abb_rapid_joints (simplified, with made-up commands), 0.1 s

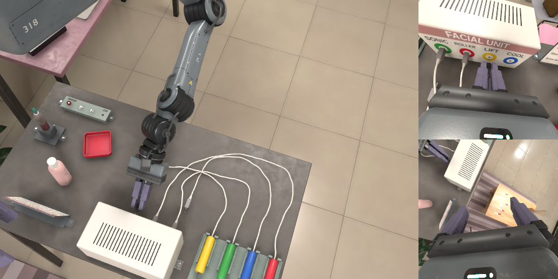R joints 47 115 -53 144 -46 -3 -113, 344 -396 1025, 47 14 -87, 78 -53 34, 94. L joints 32 21 -76 94 -20 -24 -139, 400 -139 766, 28 -74 -61, -94 -35 0, 11. Torso joints 726. Base. Camera 772 -318 1833, -29 37 -88, 77 64 2
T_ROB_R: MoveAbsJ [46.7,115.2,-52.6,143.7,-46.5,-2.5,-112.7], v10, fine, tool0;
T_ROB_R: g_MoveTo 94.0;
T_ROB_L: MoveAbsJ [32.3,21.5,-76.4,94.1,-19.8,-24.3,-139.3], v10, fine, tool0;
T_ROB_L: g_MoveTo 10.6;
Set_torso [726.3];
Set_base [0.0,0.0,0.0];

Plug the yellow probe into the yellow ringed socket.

T_ROB_L: MoveAbsJ [32.6,20.5,-76.5,93.1,-19.8,-24.3,-139.2], v50, fine, tool0;
T_ROB_L: g_MoveTo 0.0;
Set_base [0.1,-0.2,0.0];
